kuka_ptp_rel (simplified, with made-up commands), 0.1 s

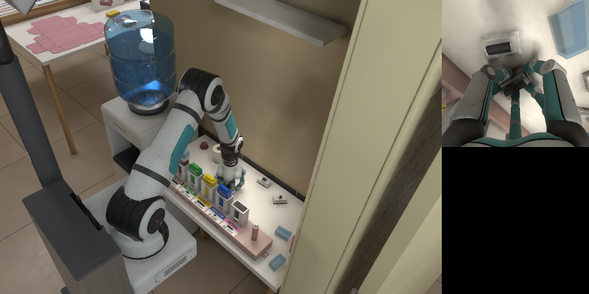R joints -18 53 102 0 25 100, 549 159 15, 0 0 -100, 14 -99 0, 32, tips 0 -23 147, 35 -11 147, 14 20 147, -14 20 147, -35 -11 147. Torso joints 785. Base. Camera -191 -551 1185, 51 53 -68, 74 -68 3

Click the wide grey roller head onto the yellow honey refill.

GRIP(1.5)
SET_thumb({thumb_x 0.0, thumb_y 11.3, thumb_z -10.0})
SET_index({index_x -14.5, index_y 4.2, index_z -14.1})
SET_middle({middle_x -8.5, middle_y -11.5, middle_z -16.1})
SET_ring({ring_x 7.6, ring_y -11.5, ring_z -16.1})
SET_little({little_x 13.7, little_y 5.3, little_z -14.2})
